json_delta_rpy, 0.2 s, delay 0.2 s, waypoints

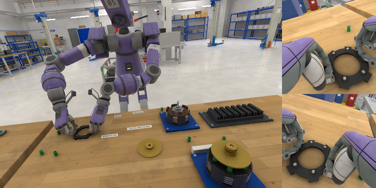R 539 -286 4, 0 38 -93, 100 -1 0, 0, tips 18 37 106, 19 53 107, 6 43 66, -10 41 58. L 542 -197 4, -1 -38 -93, -100 1 0, 0, tips 18 -37 106, 19 -53 108, 6 -44 67, -10 -40 59. Base. Camera 1115 47 440, -91 2 -41, 7 99 -9

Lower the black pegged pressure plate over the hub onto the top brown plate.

{"right": {"position": {"x": 0.0, "y": 0.0, "z": 2.0}, "rotation": {"roll": -0.2, "pitch": -0.2, "yaw": 0.0}, "thumb": {"thumb_x": 2.4, "thumb_y": 16.0, "thumb_z": -9.4}, "index": {"index_x": 3.6, "index_y": -14.6, "index_z": -10.1}, "middle": {"middle_x": 0.0, "middle_y": 0.0, "middle_z": -2.4}, "ring": {"ring_x": 0.0, "ring_y": 0.4, "ring_z": -0.8}}, "left": {"position": {"x": -0.3, "y": -0.4, "z": 2.0}, "rotation": {"roll": -0.3, "pitch": 0.1, "yaw": 0.2}, "thumb": {"thumb_x": 2.5, "thumb_y": -16.9, "thumb_z": -10.2}, "index": {"index_x": 3.4, "index_y": 15.8, "index_z": -11.0}, "middle": {"middle_x": 0.0, "middle_y": 0.0, "middle_z": -2.0}, "ring": {"ring_x": 0.0, "ring_y": -1.0, "ring_z": -2.0}}, "base": {"forward": 0.0, "left": 0.1, "turn_left": 0.0}}
